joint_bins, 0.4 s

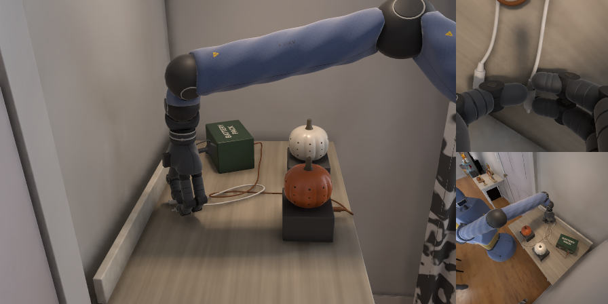R joints 120 -7 -116 70 -67 37 -13, 831 246 24, 2 6 -100, -100 -4 -2, 4, tips 0 -16 158, 15 9 159, -15 11 161. Torso joints 338. Base. Camera -26 560 586, 81 -41 -42, -47 -88 -4

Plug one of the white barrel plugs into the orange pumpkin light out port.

147 157 153 195 146 79 158 0 128 130 127 128 127 127 128 126 127 127 128 128 128
